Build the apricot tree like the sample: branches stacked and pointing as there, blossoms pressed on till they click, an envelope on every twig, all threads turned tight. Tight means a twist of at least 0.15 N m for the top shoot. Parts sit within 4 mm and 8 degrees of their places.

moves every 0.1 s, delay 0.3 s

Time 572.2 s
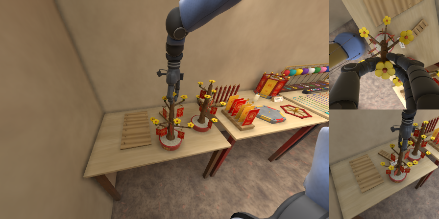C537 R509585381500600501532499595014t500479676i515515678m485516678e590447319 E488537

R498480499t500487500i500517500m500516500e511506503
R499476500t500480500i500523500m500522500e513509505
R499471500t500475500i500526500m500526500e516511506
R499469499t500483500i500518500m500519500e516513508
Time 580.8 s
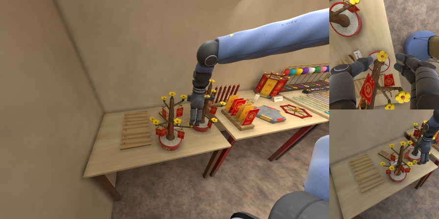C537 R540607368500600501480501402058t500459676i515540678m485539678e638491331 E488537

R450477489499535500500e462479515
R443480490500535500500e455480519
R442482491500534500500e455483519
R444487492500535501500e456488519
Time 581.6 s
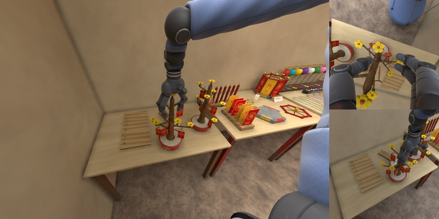C537 R503589360501600501406501466059t500459676i515540678m485540678e606475341 E488537

R470541514500532501500e471527531
R482529509500521501500
hold
hold
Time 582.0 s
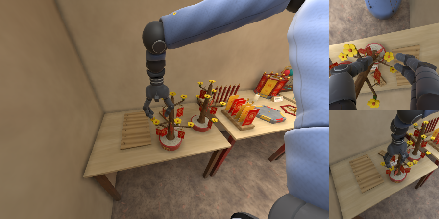C537 R487602364501600500401501516059t500459676i515540678m485540678e589481353 E488537

hold
R500508500t500504500i500496500m500497500
R500517501t500512500i500488500m500489500
R501521501
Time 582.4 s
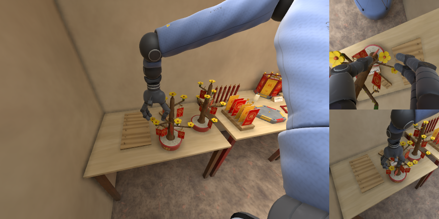C537 R486604365500600500403500523059t500459676i515540678m485540678e588483355 E488537

R501517500t500512500i500488500m500489500
R500510499t500510500i500489500m500489500
Rt500502500i500498500m500499500
Rt500504498i500497498m500498499
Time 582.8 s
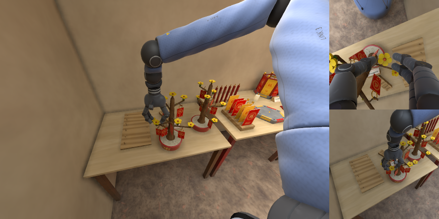C537 R486612365501600500403500522035t500471676i515528678m485529678e587488358 E488537

Rt500507497i500495498m500497498
Rm500496499
Rt500507498m500496499
Ri500494499
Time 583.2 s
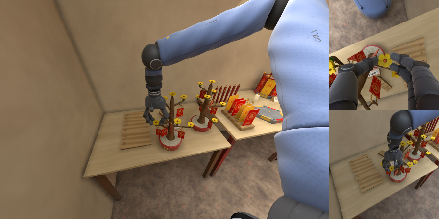C537 R486613365500600500403500522029t500474676i515526678m485526677e587489359 E488537

hold
Rt500504499i500496499m500497500
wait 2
R500499498
R500499497500499500500e502498498
R500499497500498500500e502498498
R500499497501498500500e502500500
R500499497501498500500
R500499497500498500500
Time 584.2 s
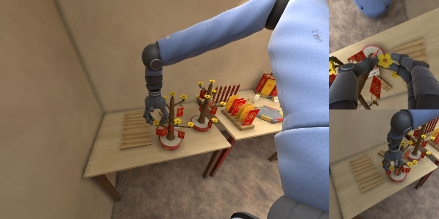C537 R487613365500600500402500522029t500474676i515526678m485526678e587488358 E488537

R500499498
hold
hold
Rt500502500i500498500m500499500
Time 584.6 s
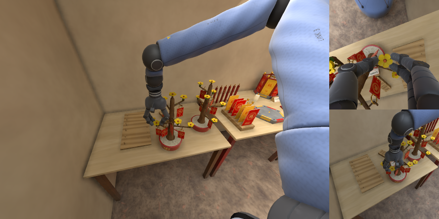C537 R487613364500600501402500519029t500474676i515526678m485526678e588488358 E488537

R499498499t500501500i500499500m500499500
Rt500499500i500502500m500502500
Rt500497500i500503500m500503500
Rt500496500i500504500m500504500
Rm500504500
Rt500497500i500502500
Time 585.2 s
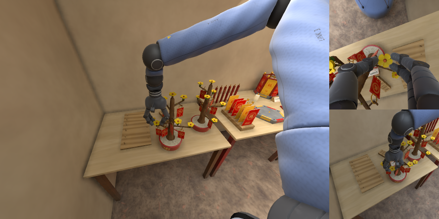C537 R487613365500600501402500519032t500472677i515527678m485527678e588488358 E488537

R499495499t500496500i500503500m500503500
R498480499t500490500i500510500m500510500
R496462500500501500500t500491500m500509500
R492449501500503500500e501475483
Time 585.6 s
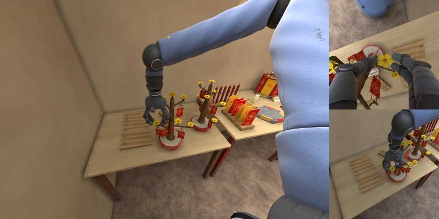C537 R487613364500600501402500519040t500468677i515530678m485531678e588488358 E488537

R490445503500504500500e497472481
R489447512500505499500t500499500e495475483
R491453523500505499500e491473481
R495464537500505500500e488474482
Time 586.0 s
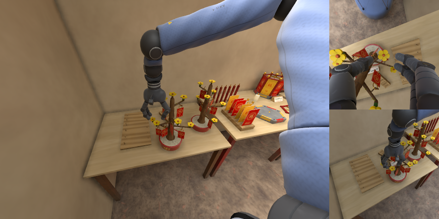C537 R485597365500600501402499522058t500459677i515540678m485540678e589478351 E488537

R499472548500506500500e488483489
R503479555500506500500e488495499
R506486555501506500500e488501505
R513496545501505500500e496505506
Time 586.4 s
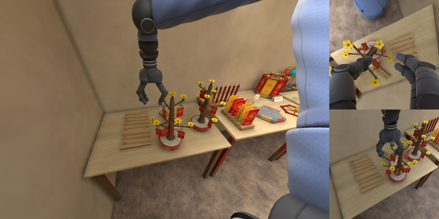C537 R482579378500600500404500529059t500459677i515540678m485540678e584468344 E488537

R521508530501505499500
R532522513502506499500
R536530501502506500500
R525522496
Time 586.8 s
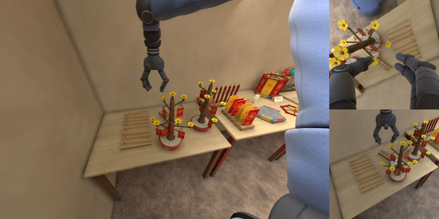C537 R487575398500600499407500536059t500459677i515540678m485540678e583469345 E488537

R509507497
hold
hold
hold
